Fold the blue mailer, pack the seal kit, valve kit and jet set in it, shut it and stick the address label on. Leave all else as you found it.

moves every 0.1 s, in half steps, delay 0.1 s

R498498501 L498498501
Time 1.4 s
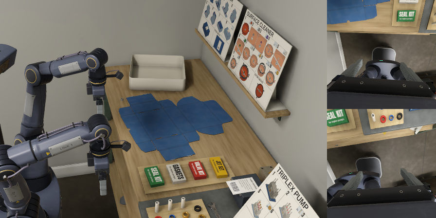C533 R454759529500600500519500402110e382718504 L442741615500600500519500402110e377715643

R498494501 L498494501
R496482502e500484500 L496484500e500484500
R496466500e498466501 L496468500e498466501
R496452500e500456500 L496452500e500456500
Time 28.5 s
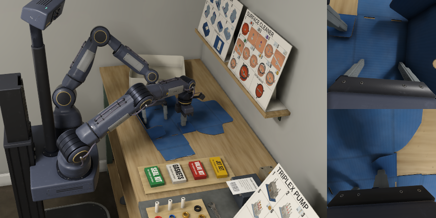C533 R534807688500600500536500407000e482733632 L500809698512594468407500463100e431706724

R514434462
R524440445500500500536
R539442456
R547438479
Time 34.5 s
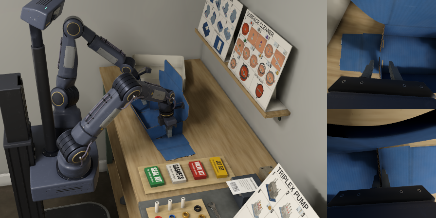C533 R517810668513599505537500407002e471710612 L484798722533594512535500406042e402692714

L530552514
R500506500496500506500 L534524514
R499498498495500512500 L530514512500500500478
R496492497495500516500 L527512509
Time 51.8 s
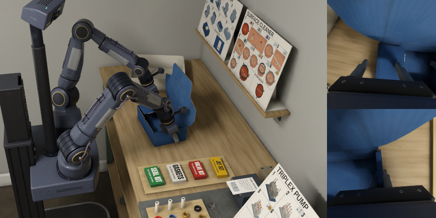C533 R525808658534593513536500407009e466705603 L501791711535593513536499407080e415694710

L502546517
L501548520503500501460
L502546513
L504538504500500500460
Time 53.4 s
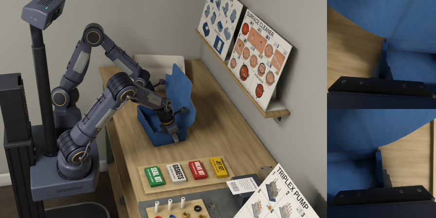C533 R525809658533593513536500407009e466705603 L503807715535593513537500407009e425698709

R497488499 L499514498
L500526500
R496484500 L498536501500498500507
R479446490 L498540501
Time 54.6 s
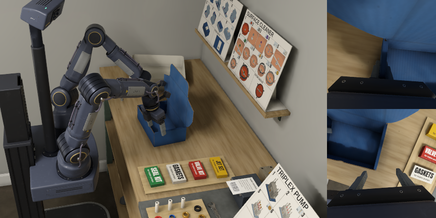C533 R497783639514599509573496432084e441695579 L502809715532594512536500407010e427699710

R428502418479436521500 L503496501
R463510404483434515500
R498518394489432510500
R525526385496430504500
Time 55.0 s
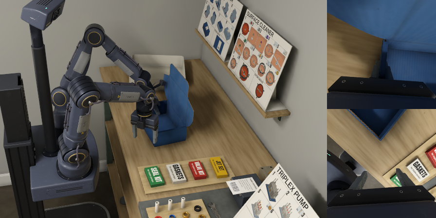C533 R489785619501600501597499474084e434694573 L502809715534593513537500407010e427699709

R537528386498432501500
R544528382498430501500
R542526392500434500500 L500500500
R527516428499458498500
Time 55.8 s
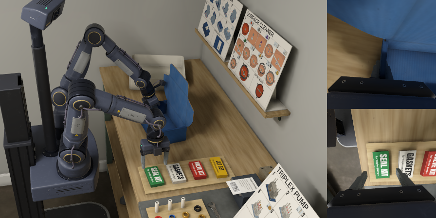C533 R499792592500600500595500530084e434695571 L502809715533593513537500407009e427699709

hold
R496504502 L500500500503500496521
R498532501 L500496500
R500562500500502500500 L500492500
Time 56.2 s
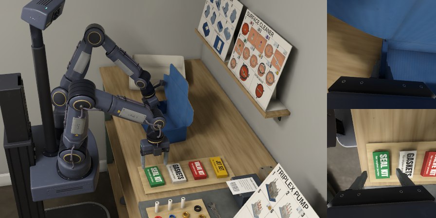C533 R499794592500600500595500530084e435695571 L502808715534593513537500407019e427699709

R499566498 L500492500
R497550499500500500497
R496534500
R498522501
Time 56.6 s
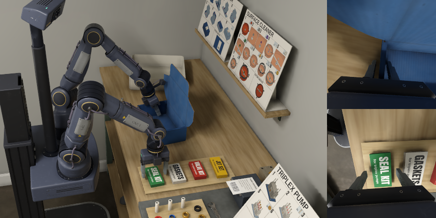C533 R499806592499600500596501529084e443697571 L503808715535593514537500407030e426698708

R498510501
R498504501499500498497
hold
R498498501500500500497
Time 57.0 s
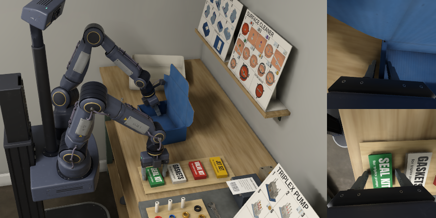C533 R500808592500600500596500529078e444698571 L503807715535593514537500407030e426698708

hold
R498498501500500500497
hold
R497500499500500500497
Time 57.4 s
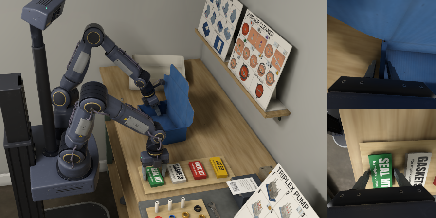C533 R500807592500600500596500529072e444698571 L503807715535593514537500407030e426698708

R497500499
R498500501500500500497
R498498501
R498498501500500500497
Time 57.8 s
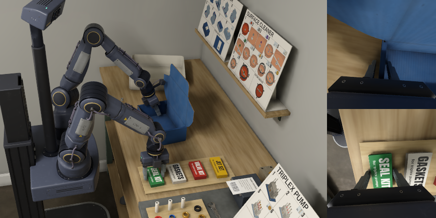C533 R499808592500600500596500529066e444698571 L503808715535593514537500407030e426698708

hold
R498498501500500500497
hold
R498498501499500498497
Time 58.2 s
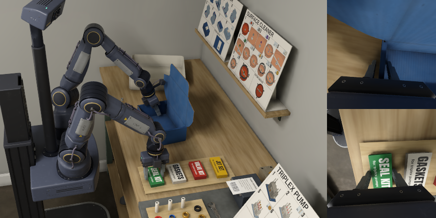C533 R499807592499600500596500529060e444698571 L503808715535593514537500407030e426698708

hold
R497500499500500500497
hold
R497496499 L497492499
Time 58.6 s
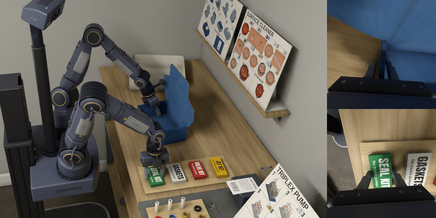C533 R499807592500600500596500529057e444698571 L503808715535593514537500407030e426698708

R498484501500500500497 L487448496
R497466504500502500500 L474402493500502500500
R490438516500508500500 L466388499499508503500
R485416537499516498500 L465396511499516507500
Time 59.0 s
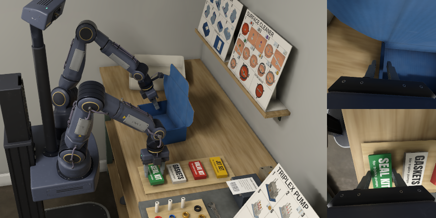C533 R499800593499600500596501527057e439696571 L498791714535593513534500406030e412694712

R473424567500528500500 L464420531501530515500
R463442592500538500500 L462436550504546521500
R460456607500544500500 L461448564503556523500
R461462614500548500500 L459452570504560525500
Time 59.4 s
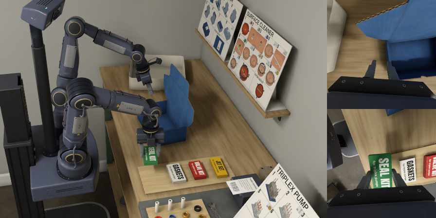C533 R492787610500600500600500502057e433694572 L491776723525597505505504400030e402693719

R473474616501550502500 L460456567504560525500
R489482622503550501500 L461454569503562528500
R503492622502550499500 L460456567503560528500
R512496623500550500500 L461460562503556523500
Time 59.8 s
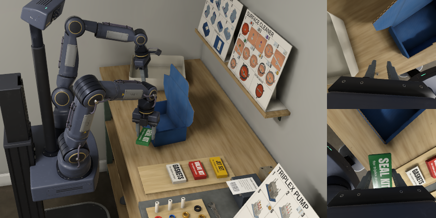C533 R489783633500600500596500470057e440695577 L484768736509600500466503406030e402694722

R515498624500548500500 L473474540503536514500
R518498625502548499500 L489490514501514506500
R518498621502548499500
R519498623502550499500
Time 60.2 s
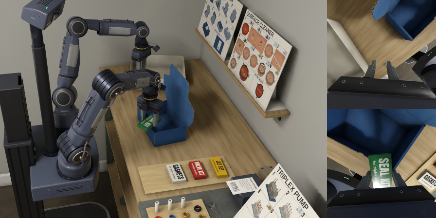C533 R494783662500600499576500436057e456699599 L480764743500600499446499416030e404695723

R518500625502550499500e540534603
R517500623502550499500e532540605
R518498625502550499500
R517498615502546499500
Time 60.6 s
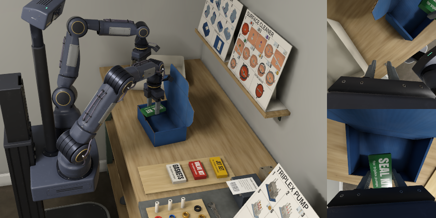C533 R497783686500600499552500414057e462704616 L480764743500600500446500416030e404695723

R508498570502528499500
R502498521
hold
R500498496
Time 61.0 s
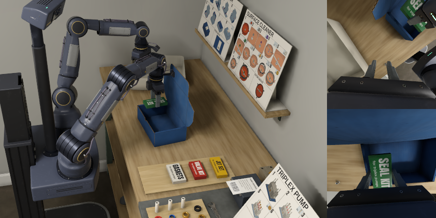C533 R499783699500600500536500407057e463711630 L480764743500600500446500416030e404695723

hold
R499498498500500500500
hold
L498496496
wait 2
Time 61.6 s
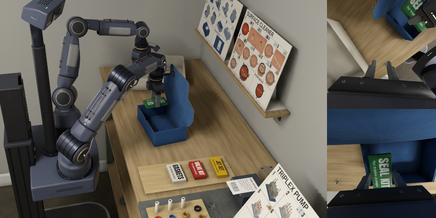C533 R499783699500600500536500407057e463711630 L480763743500600499446499416030e404695723

hold
R505542497
R509586500500502500500
R509610500 L499500498
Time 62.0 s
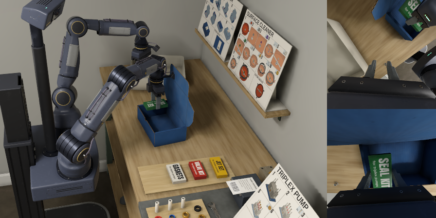C533 R500792699500600500536500407057e465714632 L480763743500600500446500416030e404695723

R504600498
R498574496
R498542496500500500511
R499514498
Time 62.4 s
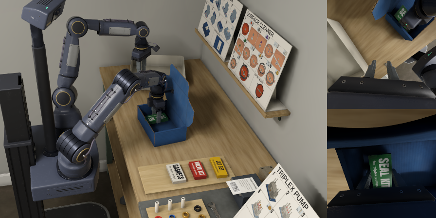C533 R501808699500600500536500407057e468718635 L480764743500600500446500416030e404695723

hold
hold
hold
hold
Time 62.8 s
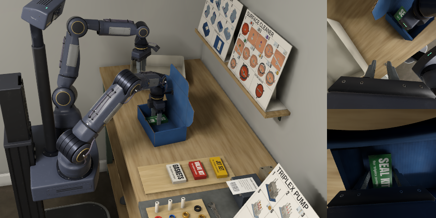C533 R501809699500600500536500407068e469719635 L480764743500600499446500416030e404695723

R499490498
R499446498
R498398496502500499510
R502380486502496499500
R505398470500490500500
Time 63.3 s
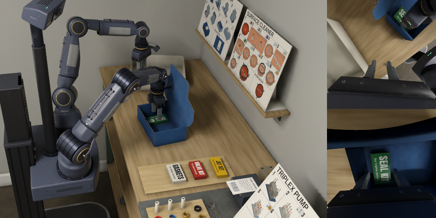C533 R501794699500600500536500407068e465713631 L480764743500600499446500416030e404695723

R520430441500478500500
R530462411500466500500
R536486388498458501500
R539496378500452500500e512484407
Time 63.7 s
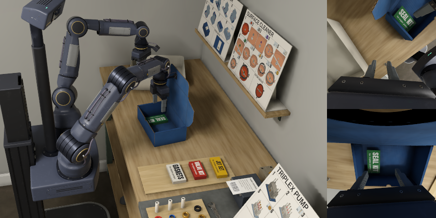C533 R505782685500600500553500415078e465707617 L480764743500600499446499416030e404695723

R540502375500452500500e510488408
R539500378500454500500
R540500375500452500500
R541500377500452500500
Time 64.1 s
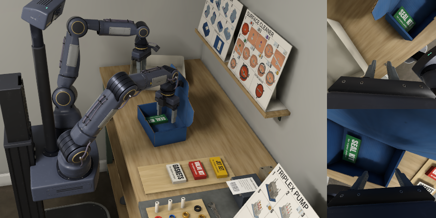C533 R514782659500600501579501439078e465704598 L480764743500600499446500416030e404695723

R541500377497452499500
R541500377497452499500
R541502377500450500500 L497498499
R544504378500450500500
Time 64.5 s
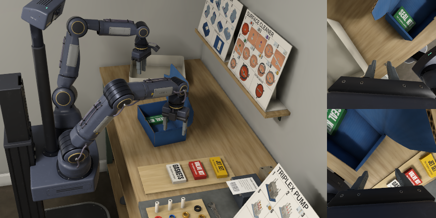C533 R523782633500600500595500470078e463704584 L480764743500600499446500416030e404695723

R554510388500450500500
R565522405499452498500
R582536419499452498500
R585542433500454500500
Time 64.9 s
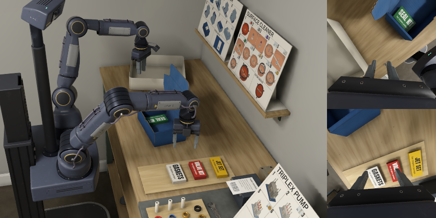C533 R534785612500600500600500501078e466708578 L479763743500600500446500416030e404695723

R556528461500470500500
R518510487
hold
hold
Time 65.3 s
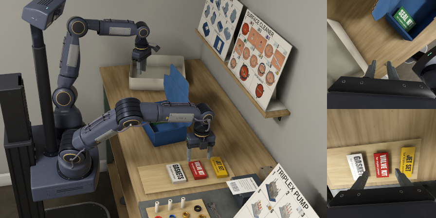C533 R546791603499600501597500523078e474715576 L480763743500600500446500416030e404695723

R499498503
hold
R500516500
R499548498
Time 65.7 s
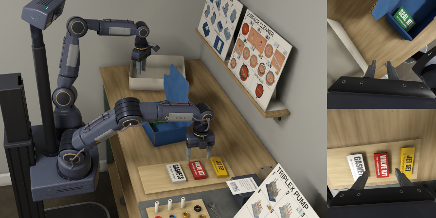C533 R546791603500600500597500522078e474716576 L480763743500600500446500416030e404695723

R498566496
R497562499
R497546499499500498497
R497530499
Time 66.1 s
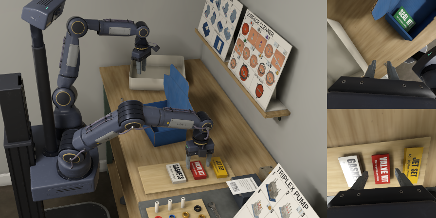C533 R546804603500600500597500522078e477719576 L480763743500600500446500416030e404695723

R497518499
R498506501500500500497
hold
R498498501500500500497
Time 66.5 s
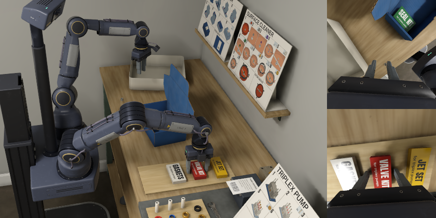C533 R546807603500600500597500522072e478720576 L480763743500600500446500416030e404695723

hold
R497498499500500500497
hold
R498498501500500500497
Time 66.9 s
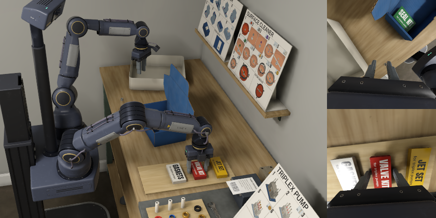C533 R546807603500600500597500522066e478720576 L480763743500600500446500416030e404695723

R500498500
R500498500500500500497
hold
R497498499500500500497
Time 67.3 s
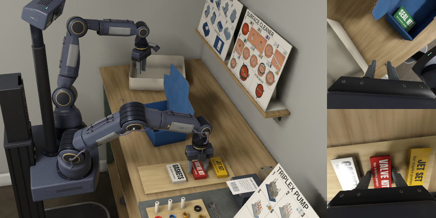C533 R546807603500600500597500522060e478720576 L480763743500600500446500416030e404695723

hold
R497498499500500500497
hold
R498498501500500500497
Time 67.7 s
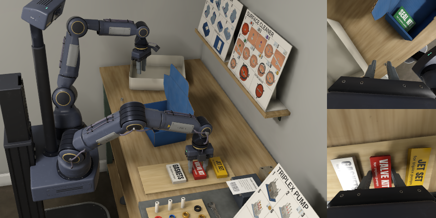C533 R546807603500600500597500522054e478720576 L480763743500600500446500416030e404695723

hold
R498500501500500500497
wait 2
R497490499
R497476499
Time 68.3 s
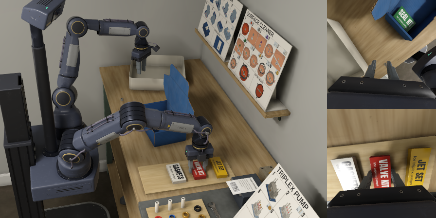C533 R546807603500600500597500522051e478720576 L480763743500600500446500416030e404695723

R491450504502504499500
R479420512500512500500
R460410527499524498500
R438418542500536500500
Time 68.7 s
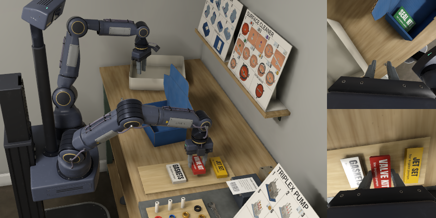C533 R543795605500600500599500516051e472713577 L480763743500600500446500416030e404695723

R427438559500546500500
R430456575500552500500
R438474591500554500500
R448488602501554502500e498490537
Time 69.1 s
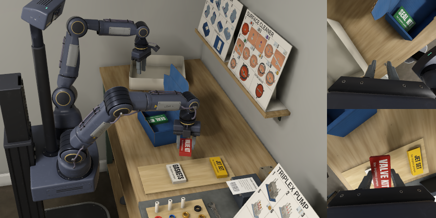C533 R529783619501600500598499482051e463704582 L479763743500600500446500416030e404695723

R454496610501552502500e511498544
R457498615501554502500
R458498617500554500500
R459498614500554500500
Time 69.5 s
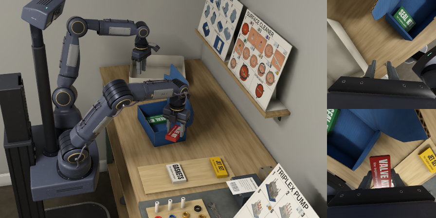C533 R520783642500600500584500446051e464704593 L480763743500600500446500416030e404695723

R458500613500554500500
R459500614500554500500
R457498615502554499500
R459498614502554499500
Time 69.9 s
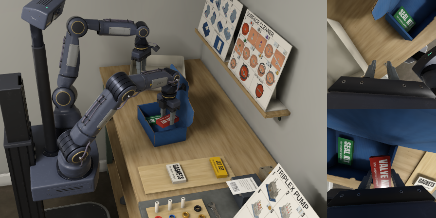C533 R513783664500600499561500421051e465705605 L480763743500600500446500416030e404695723

R466498589502542499500
R483500542500522500500
R496498506
hold
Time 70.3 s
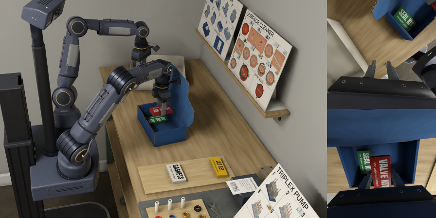C533 R506783682500600499535499406051e465707618 L479764743500600500446500416030e404695723

hold
hold
hold
R500498496
hold
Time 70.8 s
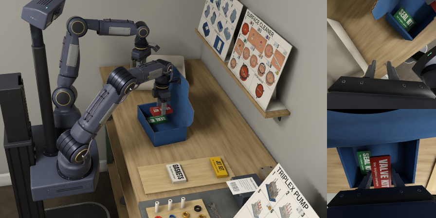C533 R506783682500600500535500406051e465707618 L479763743500600500446500416030e404695723

R498498496
hold
hold
R502542499
R504586500
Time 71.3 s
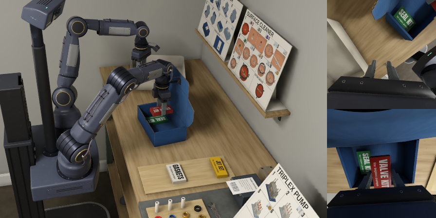C533 R506786682500600500536500407051e465707618 L479763743500600500446500416030e404695723

R504610500
R502600499
R499570498
R497538499502500499511
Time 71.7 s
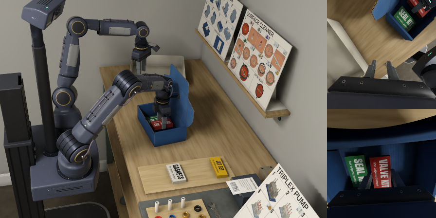C533 R507805682500600499536499407051e469712621 L480764743500600500446500416030e404695723

R497516499
hold
hold
hold
